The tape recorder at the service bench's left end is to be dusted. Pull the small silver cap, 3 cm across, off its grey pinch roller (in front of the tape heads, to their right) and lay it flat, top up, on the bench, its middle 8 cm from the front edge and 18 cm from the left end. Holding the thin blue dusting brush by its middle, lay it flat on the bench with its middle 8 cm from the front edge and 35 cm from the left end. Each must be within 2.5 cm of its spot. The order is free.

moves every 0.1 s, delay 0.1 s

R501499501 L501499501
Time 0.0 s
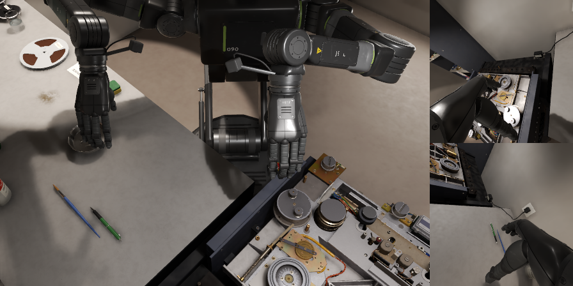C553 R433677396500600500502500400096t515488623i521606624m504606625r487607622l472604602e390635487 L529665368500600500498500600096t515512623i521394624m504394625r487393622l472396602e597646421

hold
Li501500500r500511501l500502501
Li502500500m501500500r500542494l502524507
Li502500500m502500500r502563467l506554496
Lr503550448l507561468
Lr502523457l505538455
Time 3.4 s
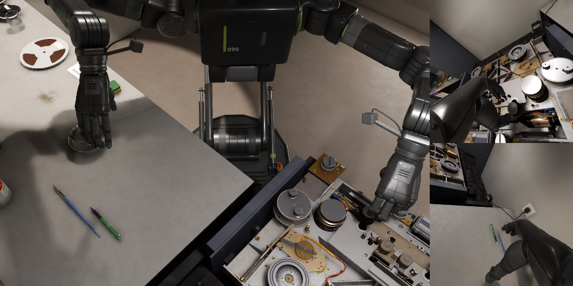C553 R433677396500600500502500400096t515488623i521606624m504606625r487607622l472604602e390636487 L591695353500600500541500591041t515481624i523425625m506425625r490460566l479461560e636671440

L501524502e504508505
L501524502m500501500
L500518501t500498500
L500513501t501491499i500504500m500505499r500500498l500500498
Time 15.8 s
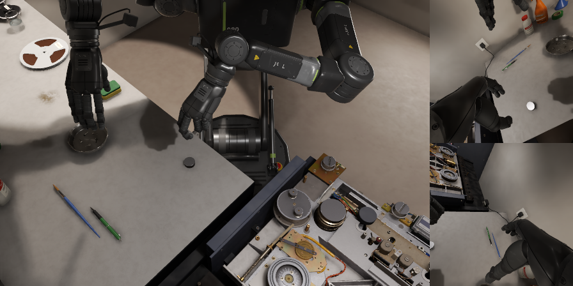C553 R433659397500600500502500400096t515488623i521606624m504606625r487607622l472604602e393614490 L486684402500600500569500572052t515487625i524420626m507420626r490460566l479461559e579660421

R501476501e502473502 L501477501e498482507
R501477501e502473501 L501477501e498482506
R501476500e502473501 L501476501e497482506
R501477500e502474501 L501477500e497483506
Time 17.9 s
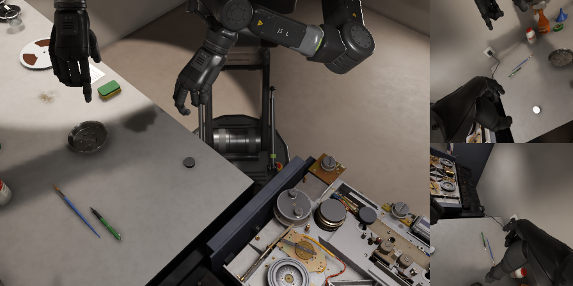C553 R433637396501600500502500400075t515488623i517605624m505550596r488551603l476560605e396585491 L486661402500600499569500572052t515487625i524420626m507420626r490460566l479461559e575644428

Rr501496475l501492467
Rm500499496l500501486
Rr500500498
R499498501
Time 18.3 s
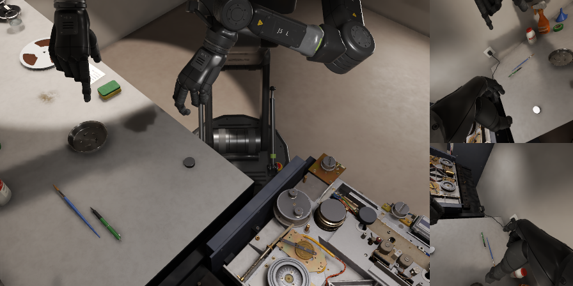C553 R433637396501600500502500400071t515488623i515605624m506543575r490540567l478539562e396585491 L486661402500600499569500572052t515487625i524420626m507420626r490460566l479461559e575644428

R493499501500503500500l501500499
R482499501499506499500
R469501502498510499500
R457504503498513498500l500500499
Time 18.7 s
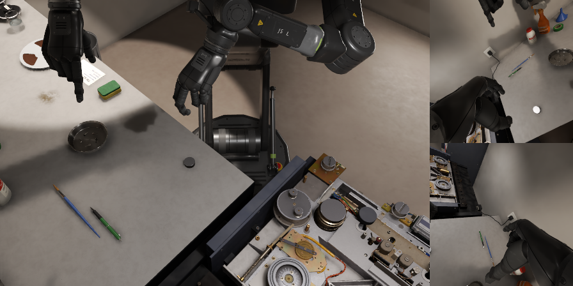C553 R428637396501600499497499400071t515488623i515606624m506543574r490540566l479539560e395586492 L486661402500600499569500572052t515487625i524420626m507420626r490460566l479461559e575644428

R448509505498517497500
R443515506498519496500
R441523508499521496500
R443532508500522495500
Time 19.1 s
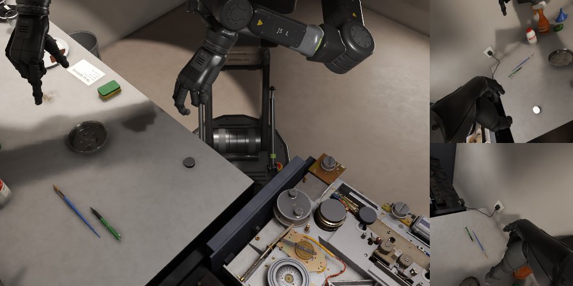C553 R407642397506600496474497404071t515488623i515606624m506543574r490540566l479539560e389596498 L486661402500600499569500572052t515487625i524420626m507420626r490460566l479461559e575644428

R448542507501522494500e487551508
R457551505502520494500e490555500
R470558500503518495500e493557492
R483561493505516496500e497555484
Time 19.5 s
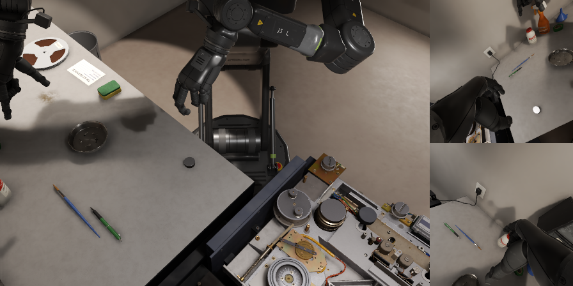C553 R388660399513599495448502415071t515488623i515606624m506543574r490540566l479539560e384615501 L486661402500600499569500572052t515487625i524420626m507420626r490460566l479461559e576644428

R497560486505514497500e503554475
R511555478505511499500e508549467
R521551474505508501500e512543462
R529539469504505503500e516536458
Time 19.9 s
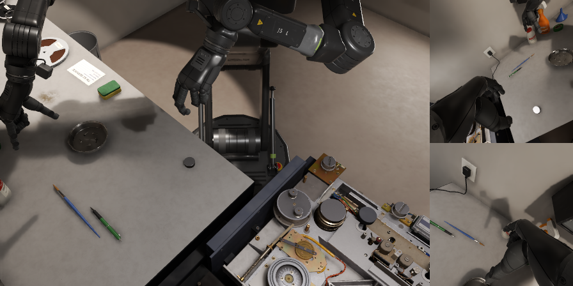C553 R387683393517599499434511426071t515488623i515606624m506543574r490540566l479539560e384636493 L486661402500600499569500572052t515487625i524420626m507420626r490460566l479461559e576644428

R533529467503503505500e518527458
R536520467501502506500e519519458
R535511468500501507500e519512461
R531504472499500508500e518507466
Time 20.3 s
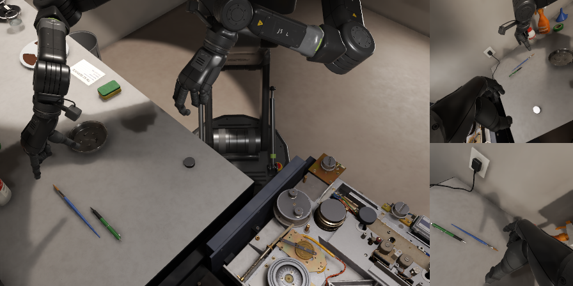C553 R400695380511599502430509429071t515488623i515606624m506543574r490540566l479539560e391648476 L486661402500600499569500572052t515487625i524420626m507420626r490460566l479461559e576644428

R527499476499499508500e516503472
R521497482499499506500e513501478
R516496487498499504500e509500485
R509497493499500503500
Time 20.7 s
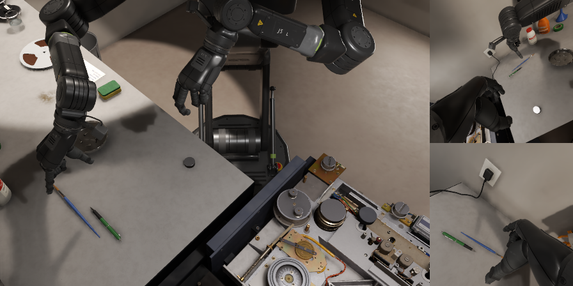C553 R409695371502600501431502428071t515488623i515606624m506543574r490540566l479539560e398650464 L486661402500600499569500572052t515487625i524420626m507420626r490460566l479461559e575644428

hold
hold
R501498501
hold
hold
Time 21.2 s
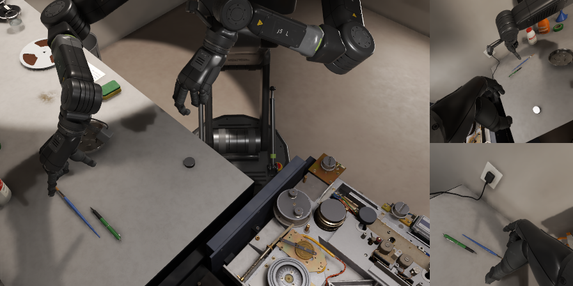C553 R411695369500600500430500428071t515488623i515606624m506543574r490540566l479539560e400650462 L486661402500600499569500572052t515487625i524420626m507420626r490460566l479461559e575644428

R502497502
R503496502
hold
R501498501
hold
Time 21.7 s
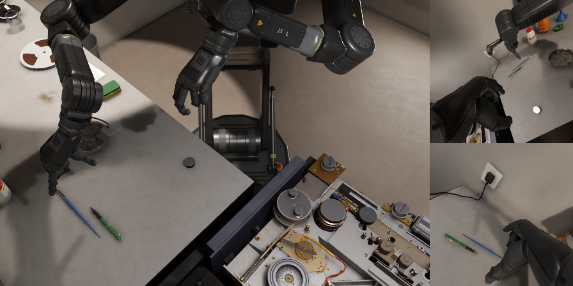C553 R411694370500600500430500428071t515488623i515606624m506543574r490540566l479539560e400649462 L486661402500600499569500572052t515487625i524420626m507420626r490460566l479461559e575644428

hold
R497506500t500504501i500496501
R493513499t500510501i500491501
R488522497500499500500t500511501i500488501
R486526496t500511500i500487496
R485531496t500510495i500487489
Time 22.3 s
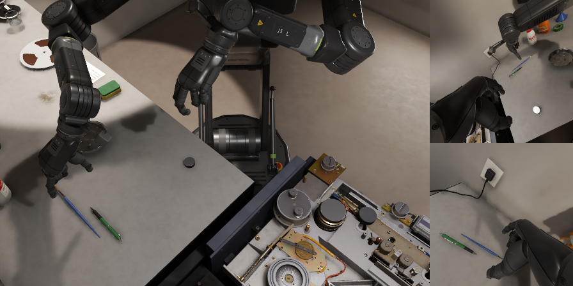C553 R409698369500600500431500428061t515495624i515598625m506543574r490540566l479539560e400651462 L486661402500600499569500572052t515487625i524420626m507420626r490460566l479461559e575644428

R486534497499500500500t500512488i501487483
R489536497t501512483i501489487
R491535498t501510487i501490494
R495531499499499500500t501511493i501490499
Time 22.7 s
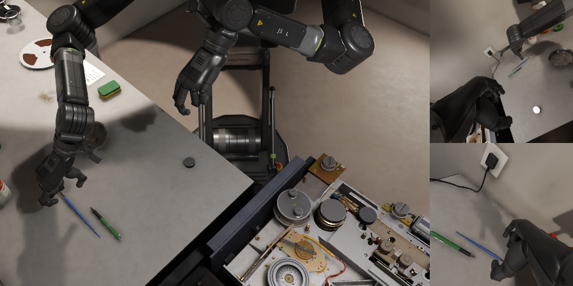C553 R402713367500600500431501428033t516512613i516578609m506543574r490540566l479539560e402656462 L486661402500600499569500572052t515487625i524420626m507420626r490460566l479461559e575644428

R498527501t501510498i501490500
R500521501t501511499i501495499
R501515501t500504500i500498499e504504497
R501507501t500504498i501492496m500500498r500500498l500500498
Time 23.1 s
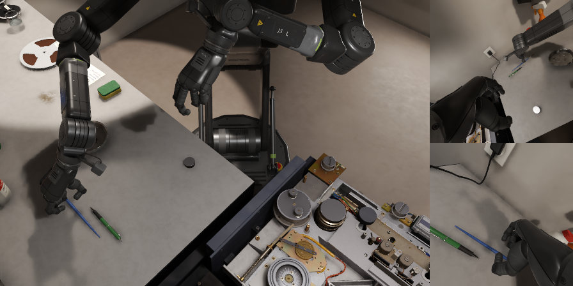C553 R401725366501600500432500427015t517525607i518566608m506543574r490540566l479539560e404660462 L486661402500600499569500572052t515487625i524420626m507420626r490460566l479461559e575644428

Rt500496500i500498501m500501500r500500499l501500500
Rt500501500i500500501m500500501r500500501l500500501
Rt500504499i500497500m500500501r500501500l500500501
Rt501513495i502488494m500500497r500500497l500500498
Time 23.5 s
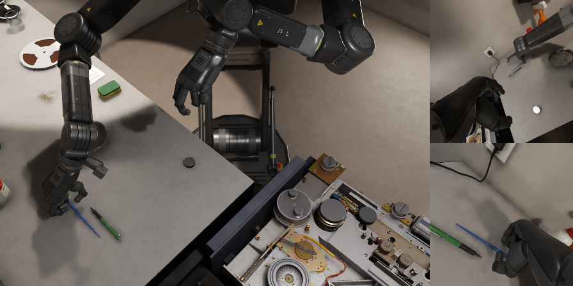C553 R401727366501600500432500427013t517526606i518564608m506544574r490540566l479539559e405660461 L486661402500600499569500572052t515487625i524420626m507420626r490460566l479461559e575644428

Rt500501500i500501500m500501500r501500500l501500500
R501500500m500500501r500500501
R502505500m500500502l500500501
R503510499m500500501
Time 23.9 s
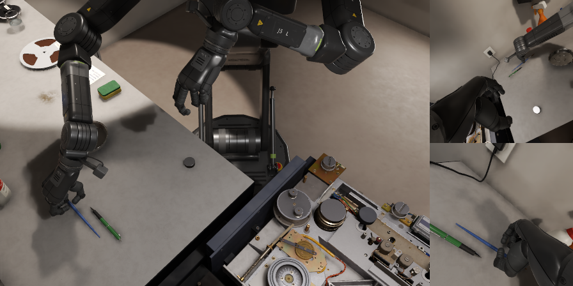C553 R401727366501600500432500427006t517531605i518562607m506544573r491540565l479539559e405660461 L486661402500600499569500572052t515487625i524420626m507420626r490460566l479461559e575644428

R502512500
R501511500
R501508501
R501504501
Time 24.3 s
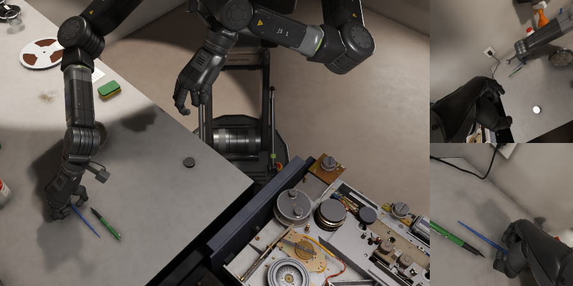C553 R401732366501600500432500427009t517529606i518564607m506544574r490540566l478539559e407662460 L486661402500600499569500572052t515487625i524420626m507420626r490460566l479461559e575644428

R501501502
hold
hold
hold
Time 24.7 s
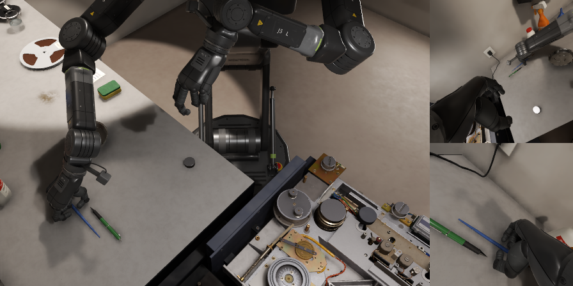C553 R401734366501600500432500427009t517529606i518564607m506544574r490540566l478539559e407663460 L486661402500600499569500572052t515487625i524420626m507420626r490460566l479461559e575644428

hold
R501499500
Rt500505500i500496500
hold
Ri500496500
Ri500496500
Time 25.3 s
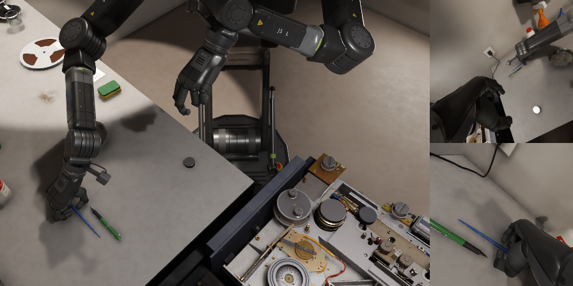C553 R401734366501600500432500427005t517533606i518562607m506544574r490540566l478539559e407663460 L486661402500600499569500572052t515487625i524420626m507420626r490460566l479461559e575644428

Rt500501500i500496500
Rt500502500i500496500
Rt500502500i500496500
Rt500503500i500496500
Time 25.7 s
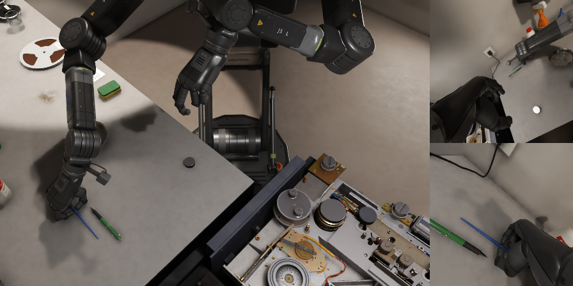C553 R401734366501600500432500427001t517535606i518558607m506544574r490540566l478539559e407663460 L486661402500600499569500572052t515487625i524420626m507420626r490460566l479461559e575644428

Rt500503500i500496500
R501500502t500500499i500499499
Rt501502498i501498498m500500497r500500497l501501498
R501500501
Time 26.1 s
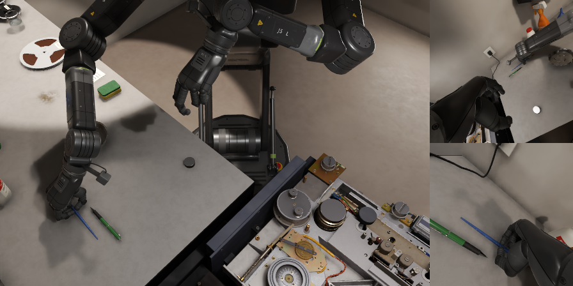C553 R401733366501600499432500427000t517536607i519555608m506544574r490540566l478539559e407663460 L486661402500600499569500572052t515487625i524420626m507420626r490460566l479461559e575644428

R501499501t500503498i500497499m500500497r500500497l501500497
Rt500503499m500500497r500500497l500500498
Rm500500497l500500498
Rm500500497r500500497l500500498
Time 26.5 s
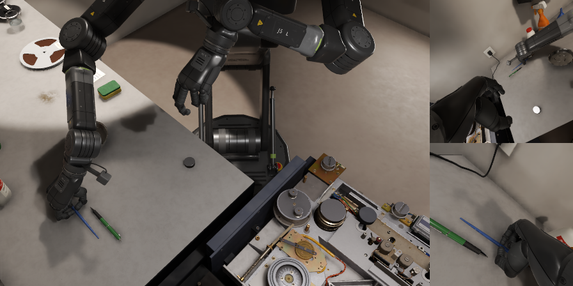C553 R401734366501600500432500427000t517537605i519555607m506544570r490540562l479539556e407663460 L486661402500600499569500572052t515487625i524420626m507420626r490460566l479461559e575644428

Rm500500497l500501498
R501498501
R501495501m500500497r500501498l500501498
R501492501
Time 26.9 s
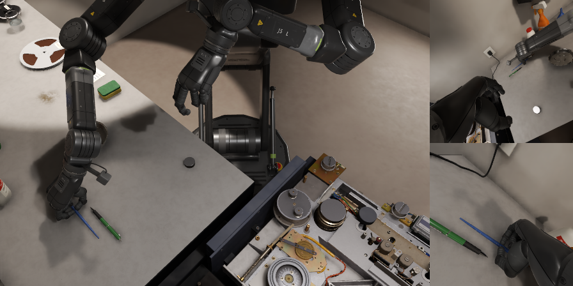C553 R401734366501600500432500427000t517537606i519555607m506544567r490540559l478540554e407663460 L486661402500600499569500572052t515487625i524420626m507420626r490460566l479461559e575644428

R500488501
R501486501i501497499m500501499r500501499
R501483501
R501482500
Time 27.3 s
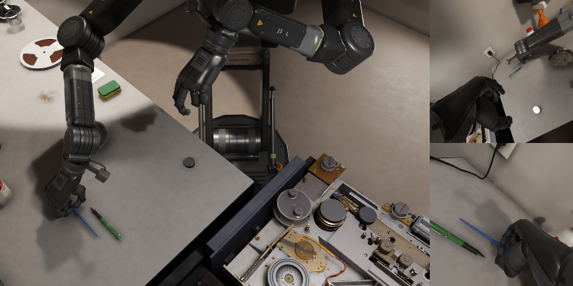C553 R401730366500600500432500427000t517537606i519555607m506544564r490541558l478541552e406662461 L486661402500600499569500572052t515487625i524420626m507420626r490460566l479461559e575644428

R500486500
hold
hold
hold
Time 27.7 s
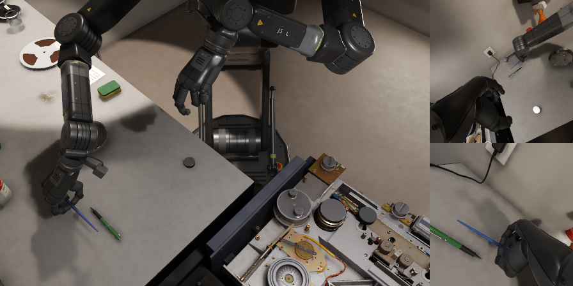C553 R401726366501600500432500427000t517537606i519555608m506545564r490542557l478541552e405660461 L486661402500600499569500572052t515487625i524420626m507420626r490460566l479461559e575644428

hold
R509496513
R517493525
R524490537
R529489543
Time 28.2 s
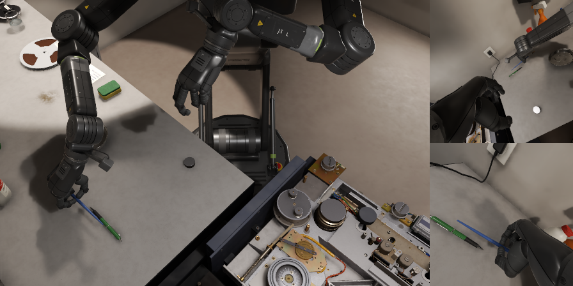C553 R404725370500600500432500427000t517537606i519555608m506545564r490542557l478541552e402660464 L486661402500600499569500572052t515487625i524420626m507420626r490460566l479461559e575644428

R532491548
R534494550t501503499i500496498e485490523
R533497549501501500500
R534499549
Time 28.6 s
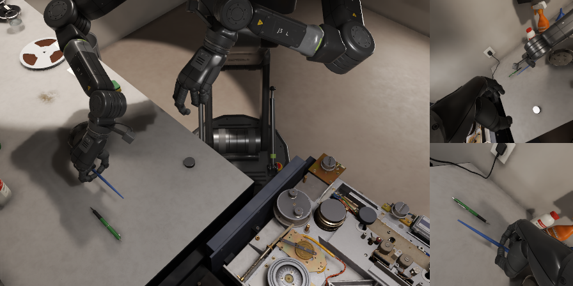C553 R417721390500600499432499427000t518537606i519555608m506545564r490542557l478541552e395657475 L486661402500600499569500572052t515487625i524420626m507420626r490460566l479461559e575644428

R534500550
R533499550
R534499550
R534500550
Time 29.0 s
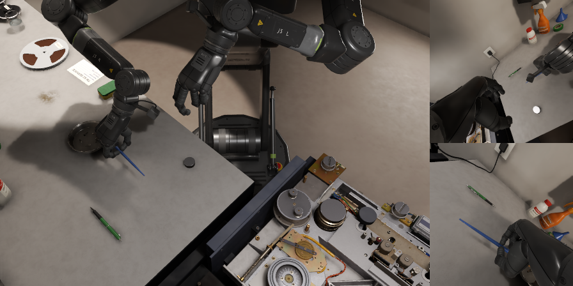C553 R430721409500600499431499428000t518537606i519554608m506545564r490542557l478541552e392655481 L486661402500600499569500572052t515487625i524420626m507420626r490460566l479461559e575644428

R534502550
R532504548e502509505
R527514539e505513503
R521524529e507517503
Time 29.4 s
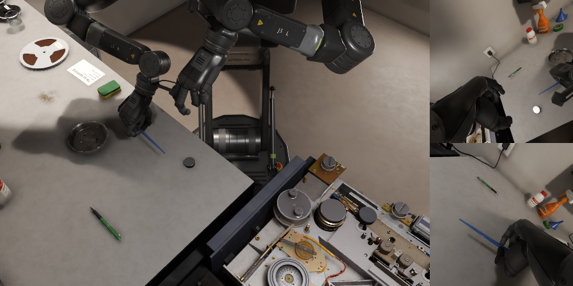C553 R442723428500600499431500428000t518537606i519554608m506545564r490542557l478541552e392658485 L486661402500600499569500572052t515487625i524420626m507420626r490460566l479461559e575644428

R512527517
R506523508
R502514502
R501507501
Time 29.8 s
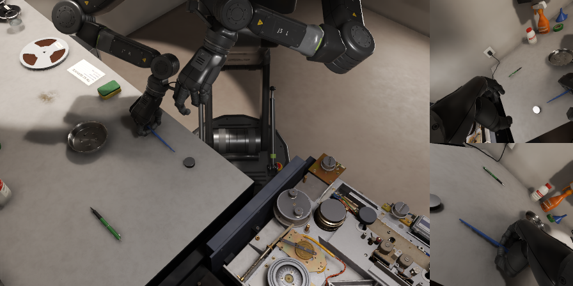C553 R446733434500600500431500428000t518537606i519554608m506545564r490542557l478541552e395664486 L486661402500600499569500572052t515487625i524420626m507420626r490460566l479461559e575644428

hold
hold
Rt500502500i500498499
Rt499500500i500499500
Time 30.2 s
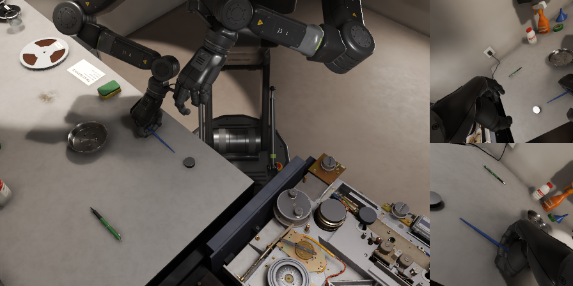C553 R446733434500600500431500428000t518537606i519554607m506545564r490542557l478541552e395665486 L486661402500600499569500572052t515487625i524420626m507420626r490460566l479461559e575644428

Rt500499500i500501500
Rt500498500i500502500
Rt501498500i500503500
Rt500497500i499504500
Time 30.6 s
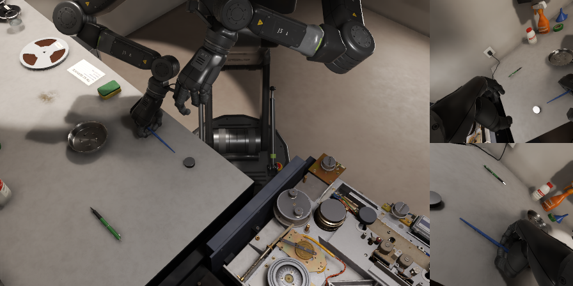C553 R446734434500600500431500428000t518535606i519556607m506545564r490542557l478541552e395665486 L486661402500600499569500572052t515487625i524420626m507420626r490460566l479461559e575644428

Rt500496500i499507500m500499504r500500502l500499502
Ri499508501m500499507r500500504l501498503
Rm500499507r500499503l501499505
Ri499504501m500500506
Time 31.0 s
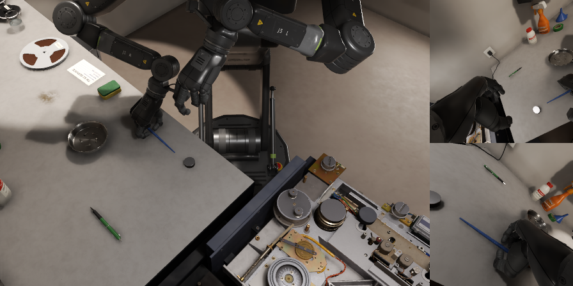C553 R446734434500600500431500428007t518531606i518563607m506544569r490542560l479539555e395665486 L486661402500600499569500572052t515487625i524420626m507420626r490460566l479461559e575644428

R500495500t500495500i499507500r500500502l500500503
R500486499t500497500i499507500r500500502
R497473497t499495501i499506500m500500501l500500502
R493462495t499495500r500500502
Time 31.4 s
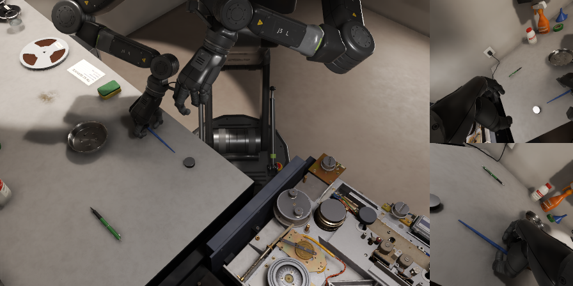C553 R446730434500600500431500428014t518527606i517570607m506544574r490541563l479539558e395664486 L486661402500600499569500572052t515487625i524420626m507420626r490460566l479461559e575644428

R486457492t499494500i500502500
R478455487r499500502
R475459484
R475465485r500499501
